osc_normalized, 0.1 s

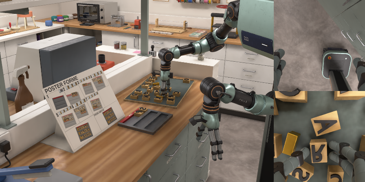R 371 -469 28, 0 0 -100, -56 -83 0, 37, tips 0 -28 146, 12 26 147, -12 26 147. L 497 281 107, 0 0 -100, 0 -100 0, 126, tips 0 75 145, 12 -74 147, -12 -74 147. Base. Camera 1085 1268 760, -28 -89 -36, -95 30 0

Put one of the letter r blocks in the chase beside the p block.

[0.003, -0.001, -0.003, 0.000, 0.000, 0.000, 0.60, 0.000, 0.000, 0.000, 0.000, 0.000, 0.000, 0.000, 0.000, 0.000, 0.000, 0.000, 0.000, 0.000, 0.000, 0.000, -1.00, 0.000, 0.000, 0.000, 0.000, 0.000, 0.000, 0.000, 0.000, 0.000, 0.000, 0.000, 0.000]
